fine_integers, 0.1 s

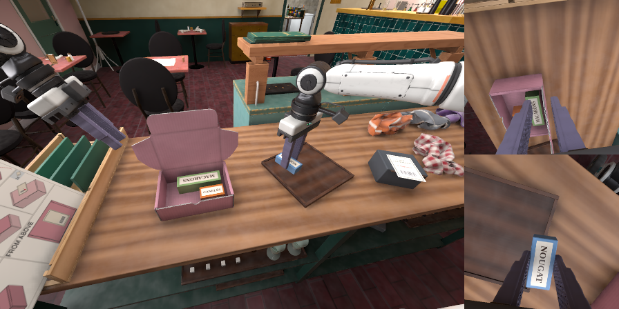R 508 -283 118, 0 -1 -100, -45 90 0, 36. L 598 216 215, -1 -42 -91, 100 1 -1, 30. Base. Head -12 42. Camera 152 -18 511, 73 -16 -67, -21 -98 0
50805,-28327,11825,7173,-30525,59,3602,59828,21587,21464,19763,19918,-4509,2966,0,0,0,-2109,7343

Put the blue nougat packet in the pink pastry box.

50522,-24390,11825,11622,-29170,-51,3409,59836,21600,21434,19761,19913,-4512,2966,0,-1,-3,-2107,7341
